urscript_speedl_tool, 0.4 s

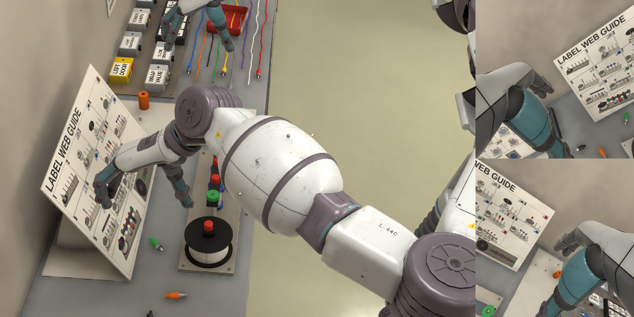R -71 926 1429, 0 100 0, -100 0 9, 119, tips 21 -13 152, 34 129 154, 9 130 154. L -143 922 918, 0 100 0, 100 0 -9, 119, tips 22 13 152, 30 -129 154, 6 -130 154. Base. Camera 2088, 1 67 74, 100 -2 0

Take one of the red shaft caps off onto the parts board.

speedl(in_tool([0.177, -0.057, 0.094, 0.00, 0.00, 0.00]), a=5) # right
rq_move(59) # right
set_thumb([0.000, 0.036, 0.001]) # right
set_index([0.000, -0.034, 0.001]) # right
set_middle([0.000, -0.037, 0.000]) # right
speedl(in_tool([0.000, 0.000, 0.000, 0.00, 0.00, 0.00]), a=5) # left
rq_move(60) # left
set_thumb([0.001, -0.036, 0.001]) # left
set_index([0.000, 0.035, 0.001]) # left
set_middle([0.000, 0.037, 0.000]) # left
set_base([0.000, 0.000, 0.000])
